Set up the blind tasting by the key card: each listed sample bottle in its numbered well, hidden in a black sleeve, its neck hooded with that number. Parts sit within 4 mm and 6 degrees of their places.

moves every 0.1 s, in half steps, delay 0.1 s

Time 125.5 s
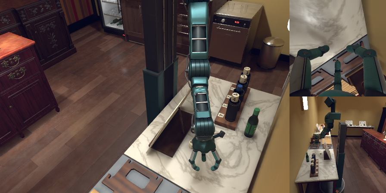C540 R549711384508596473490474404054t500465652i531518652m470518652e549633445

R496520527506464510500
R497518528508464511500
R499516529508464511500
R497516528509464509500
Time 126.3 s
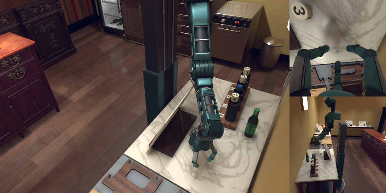C540 R548718396506599489544488411054t500465652i531518652m470518652e553636448

R500512536515466510500
R500510536515466510500
R500508536516466508500
R500508536518466509500
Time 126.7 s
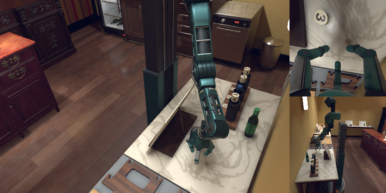C540 R548721404501600501566500425054t500465652i531518652m470518652e556638451

R501506538518468509500
R501504538519468507500
R501504538521468508500
R501502538522468509500
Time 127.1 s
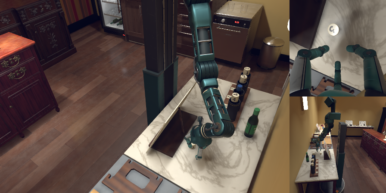C540 R548722412494599514581513443054t500465652i531518652m470518652e559640454

R500500540522468511500
R498498539522470509500
R499498538522472509500
R498496535520474510500
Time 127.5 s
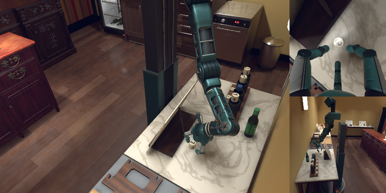C540 R547721420483595527590526466054t500465652i531518652m470518652e563642457

R498496530518478509500
R499496524514482507500
R499496515509490504500
R500500509505496503500
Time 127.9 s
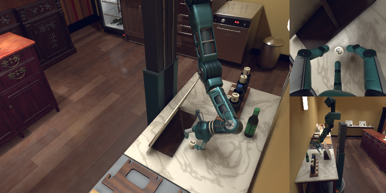C540 R547721427473590535592534484054t500465652i531518652m470518652e565644460

R499500502502498501500
hold
R500500500
hold
R502502501
R500512500496502500500
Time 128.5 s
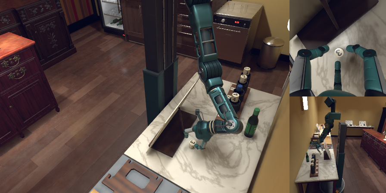C540 R547720427472589536592535485054t500465652i531518652m470518652e565644461

R498526499492502498500t500502500i498499500m501499500
R497534501487502498500m502499500
R499536502486502497500t500505499i493496498m506496499
R501534503487502498500t500502500i498499500m502499500
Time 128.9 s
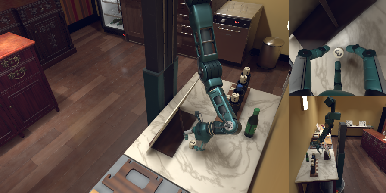C540 R546725427473591531592534482052t500466652i530517652m470517652e565644461

R500528500490502497500t500503499i496498499m503498499
R500516500494502499500t500499501i502501501m499501501
Ri501501501
R500502500t500499501
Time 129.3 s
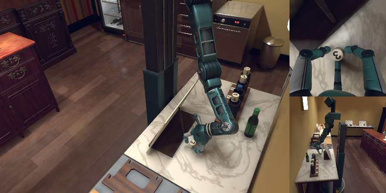C540 R546731427474593525592531479045t500469652i526515652m473515651e565645462

Rt500502500i498499500m502499500
Rt500506500i496498500m504498500
Ri496497500m504498500
Rt500505500i496498500m504498500
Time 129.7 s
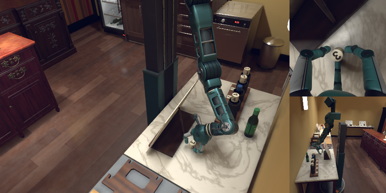C540 R546731427474593525592531478044t500470653i526515652m474515652e565645462

Rt500505500i496498500m504498500
Rt500505500i496498500m504498500
Rt500505500i496498500m504498500
Rt500501499i499499499m501499499
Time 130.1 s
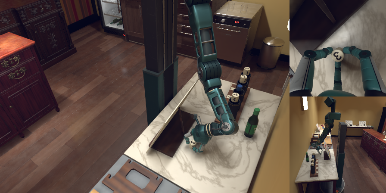C540 R546731427474593525592531478033t500477653i522513653m478513653e565645462

Rt500504498i494497498m505497498
Rt500508496i490494495m509495495
Rt500509496i489493495m511494495
Rt500508497m511494495
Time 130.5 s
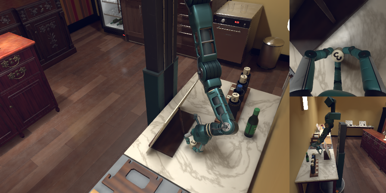C540 R546731427474593525592531478030t500478652i520512652m479512652e565645462

hold
hold
R500484500504498500500
R501468498511498501500
R501454498516496503500
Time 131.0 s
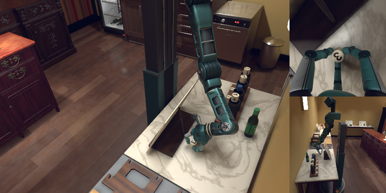C540 R546730427474593526593532479030t500479652i520512652m479512652e565645462

R501450494517496502500
R502464479506502496500
R502482461492508494500
R503492448480514490500
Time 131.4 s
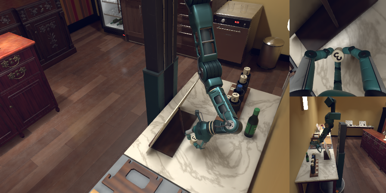C540 R547721425474590534593533483030t500479652i520512652m479512652e565644460

R507492441477520488500
R510494444475524488500
R512496453477528488500
R515500465478530489500
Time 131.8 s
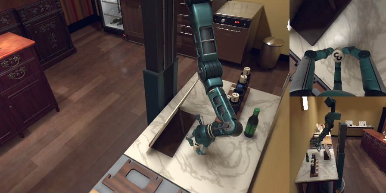C540 R548720414484596522592522467029t500479652i520512652m479512652e563640454

R517502470479532488500
R517504475481534488500
R516502477484534488500
R516504481486534488500
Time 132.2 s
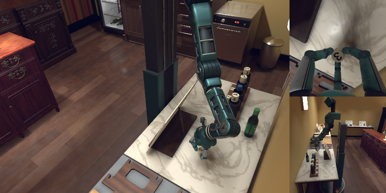C540 R552720407496599509582509444029t500479652i520512652m479512652e561638451

R517504484487534489500
R517504484487536489500
R516502486490536488500
R515502487492536489500
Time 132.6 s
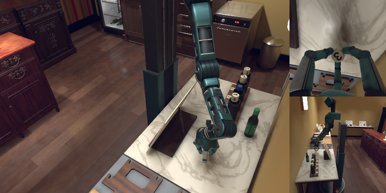C540 R556721402505600499566496425029t500479652i520512652m479512652e559638450

R515500487492536489500
R513500487494538490500i489495495m511495496
R512500488495538491500
R512498488495538491500
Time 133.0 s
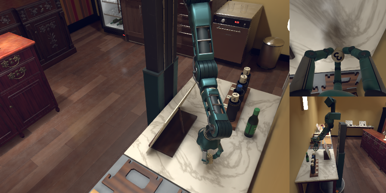C540 R559721399511599491543488410029t500479652i520512652m479512652e557637450

R512496490496536489500
R512496490498536490500i489495495m511495495
R511494492500538491500i489495495m511495495
R511494492503538490500i489495495m511495495
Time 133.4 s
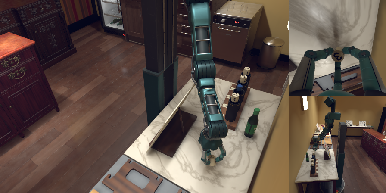C540 R562721397514598486516484403029t500479652i520512652m479512652e555637449

R510494494504538488500i489495495m511495495
R511492492503538490500i489495495m511495495
R510492494504536491500i489495495m511495495
R510490494507536490500i489495495m511495495
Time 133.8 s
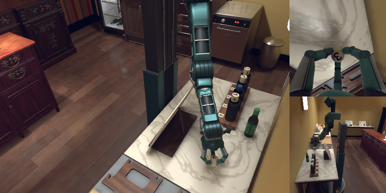C540 R564719395516597483487485402029t500479652i520512652m479512652e553637449

R508488493507536490500i489495495m511495495
R509486495510536489500i489495495m511495495
R509486495510536489500i489495495m511495495
R509484495510536489500i489495495m511495495
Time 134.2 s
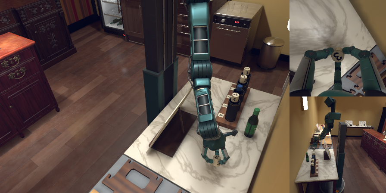C540 R566717394519597484461492408029t500479652i520512652m479512652e551636448

R509484495512536490500i489495495m511495495
R507480495512534488500i489495495m511495495
R508478493512534488500i489495495m511495495
R509476491512534488500i488495495m511495495
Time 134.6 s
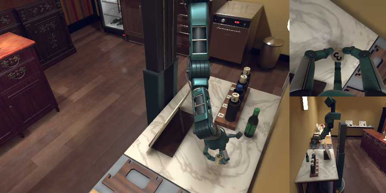C540 R568713393522597487438503421029t500479652i520512652m479512652e549636448

R507472490515534487500i488495495m511495495
R506466487515534487500i488495495m511495495
R505464485515534487500i488495495m511496495
R503458481515534487500i488495495m511496495
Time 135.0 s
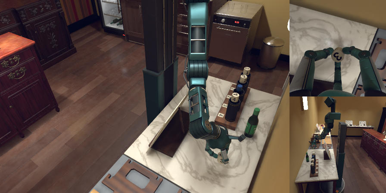C540 R570707391527596491422517440029t500479652i520512652m479512652e547635448

R499450475514534489500i488495495m511496495
R494438466512534490500t500507498i488495495m511496496
R491428460511536492500i488495495m511496496
R484420452504534496500i488495495m511496495
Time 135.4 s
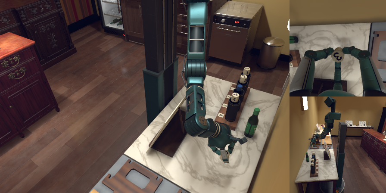C540 R570697386533594493411529464029t500478652i520512652m479512652e545634447

R480420450501530498500i488496495m511495495
R480428454498526499500t500507497i488496495m511495495
R484444465498520499500i488496495m511496496
R490466479498512499500i488496495m511496496
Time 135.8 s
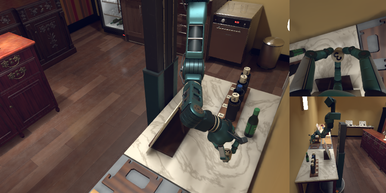C540 R566681376533594488406531485029t500478652i520512652m479512652e543631445

R494482490498506499500i488496495m511496496
R499494497i488496495m511496495
Ri488496495m512496495
Ri488496495m512496495
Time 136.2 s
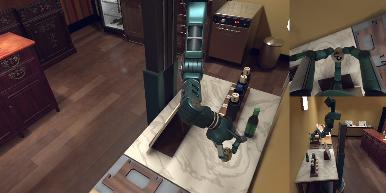C540 R564676373533593485406532490029t500479652i520512652m479512652e542631444

Ri488496495m511496495
Ri488496495m511496495 B499500500
Ri488496495m511496495 B491500500
Ri488496495m511496496 B476500500
Ri488496495m511496496 B460500496
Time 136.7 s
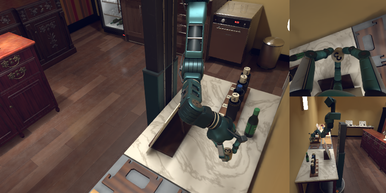C540 R565676373533593485406531490029t500479652i520512652m479512652e541631445

Ri488496495m511496496 B450501491
Ri488496495m512496495 B447501491
R491496504i488496495m512496495 B451502492
Ri488496495m512496495 B462502494
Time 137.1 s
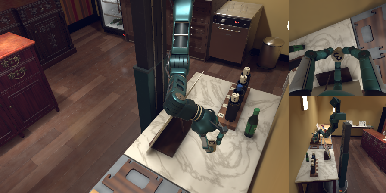C540 R550676385533593485406532489029t500479652i520512652m479512652e527631456

Ri488496495m512496495 B478502496
R513506493501500503500i488496495m512496495
Ri488496495m512496496
Ri488496495m512496496
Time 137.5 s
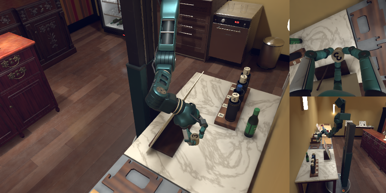C540 R538675391533593485406532490029t500479652i520512652m479512652e517631462

R500500500i488496495m512496495
Ri488496495m512496495
Ri488496495m512496495
Ri488496495m512496495
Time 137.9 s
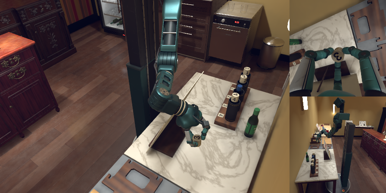C540 R540676390532593485405531490029t500479652i520512652m479512652e517631462

Ri488496495m512496495
Ri488496495m512496495
Ri488496495m512496495
R501498503i488496495m512496495 B500500500
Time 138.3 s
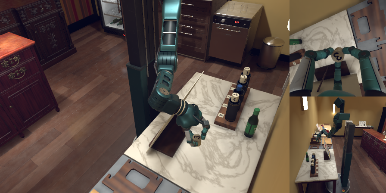C540 R540676390532593485405531490029t500479652i520512652m479512652e517631462

R509498513501500498500i488496495m512496495
R523500525504498497500i488496495m512496495
R540500540507498499500i488496495m512496495
R554498554510498498500i488496495m512496495
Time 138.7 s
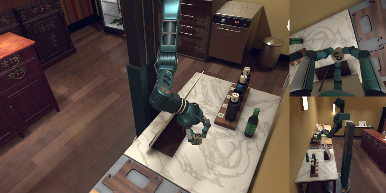C540 R542676393533593486406532490029t500479652i520512652m479512652e518633464

R564496570510498498500i488496495m512496495
R565494579507498499500i488496495m512496495
R569494586506498501500i488496495m512496495
R569494586506498501500i488496495m512496495
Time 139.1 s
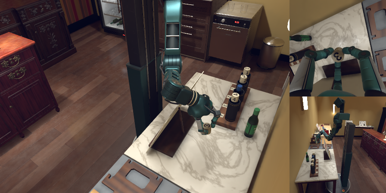C540 R554675406534594492406533491029t500479652i520512652m479512652e525642473

R571494587504498502500i488496495m512496495
R572492585501500503500i488496495m512496495
R572492585498502504500i488496495m512496495
R569492586496502503500i488496495m512496495
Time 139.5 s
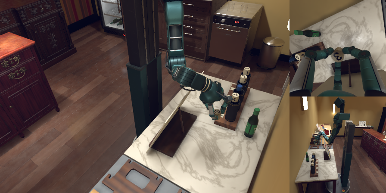C540 R569674425532595494405531491029t500479652i520512652m479512652e531650487

R570492588496502504500i488496495m512496495
R571494587496502504500i488496495m512496495
R569496586495502502500i488496495m512496495
R569498586496502500500i488496495m512496495
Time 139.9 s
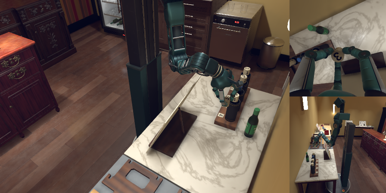C540 R584672443528595490404527491029t500479652i520512652m479512652e536655502

R568500587496500500500i488496495m512496495
R567502589496498498500i488496495m512496495
R565508588t500506497i488496495m512496495
R564512588499498497500i488496495m512496495
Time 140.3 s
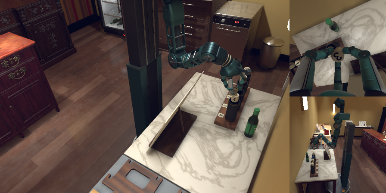C540 R599672461528595487404526491029t500479652i520512652m479512652e536657514

R562518587499496497500i488496495m512496495
R556518581500494496500t500506498i488496495m512496495
R544516569500494496500i488496495m512496495
R534514553499494497500i488496495m512496495
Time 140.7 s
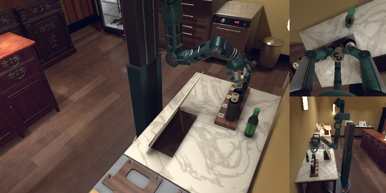C540 R612675479529595487405528488029t500478652i520512652m479512652e533658521

R522510533501496498500i488496495m512496495
R509506518i488496495m512496495
Ri488496495m512496495
Ri488496495m512496495
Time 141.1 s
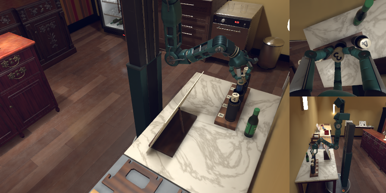C540 R617677487531594487405529486029t500478652i520512652m479512652e532658522

Ri488496495m512496495
Ri488496495m512496495
Ri488496495m512496495
R502506501498500504500i488496495m512496495
R504512502496500507500i488496495m512496495
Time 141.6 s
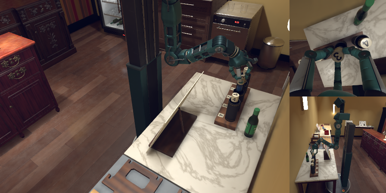C540 R617677487531594488405529486029t500478652i520512652m479512652e532658522

R504516500i488496495m512496495
R503518499500500504500i488496495m512496495
R500522500i488497495m512496495
R500524500i488497495m512496495
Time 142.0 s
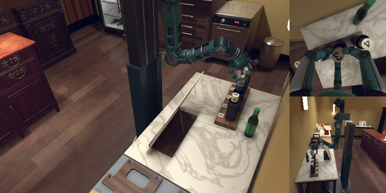C540 R617681487527595486404525486029t500478652i520512652m479512652e533658522

R497530501i488497495m512496495
R497534501i488497495m512496495
R500532500i488497495m512496495
R500526500i488497495m512496495
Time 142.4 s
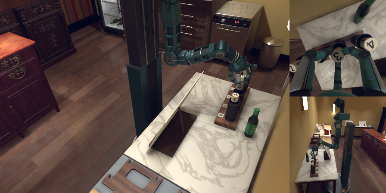C540 R617687487526596487404524486029t500478652i520512652m479512652e531658523

R500514500i488497495m512496495
Ri488497495m512496495
Ri488497496m512496495
R500500500i488497496m512496495
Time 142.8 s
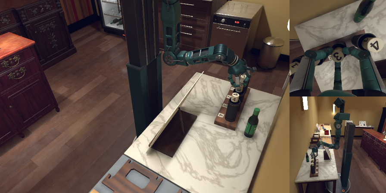C540 R617690487527595487404525486029t500478652i520512652m479512652e530658523

Rt500505498i491497496m509497496
R500500500t500502500i497499499m503499499
R500498500t500499500i501500500m499500500
R500496500t500499500m499501500
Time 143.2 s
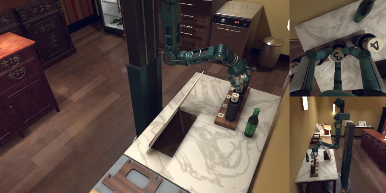C540 R617690487527595486404525486030t500478652i520512652m479512652e530658523

R500494500t500498500i501501500m499501500
R500486500t500497500i502501500m498501500
R500476500t500493500i505503500m495503500
R500454500t500492500i506503500m494503500
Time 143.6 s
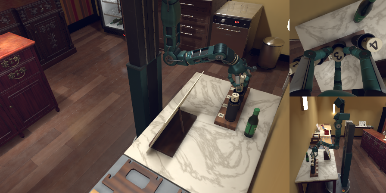C540 R617689487527595486404525486034t500476652i522513652m477513652e530658523

R502436501497500501500
R503418499
R504410497498500499500t500498500i503501500m498501500
R507408495499502497500t500497500m498501500
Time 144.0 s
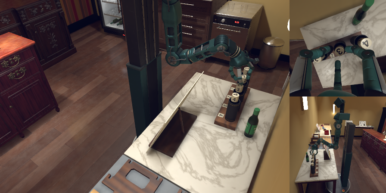C540 R617676487527595485404524485048t500468652i527516652m472516652e535658521

R513416493499502497500i503502500m498501500
R518432491501500498500t500495500i504503500m496502500
R520448492501498498500
R513468495
